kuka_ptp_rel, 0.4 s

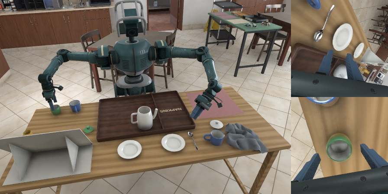R joints 86 114 -93 103 -90 83 74, 234 -596 75, 1 0 -100, 100 9 1, 94. L joints 105 48 -125 65 -25 53 15, 618 277 134, 30 -64 -71, 31 -64 71, 30. Torso joints 356. Base. Camera 1436 -107 863, -82 11 -56, 16 99 -4

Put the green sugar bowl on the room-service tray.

R: PTP_REL {A1 0.59, A2 -1.18, A3 -6.65, A4 -1.23, A5 -1.45, A6 -5.93, A7 0.03}
R: GRIP(94.9)
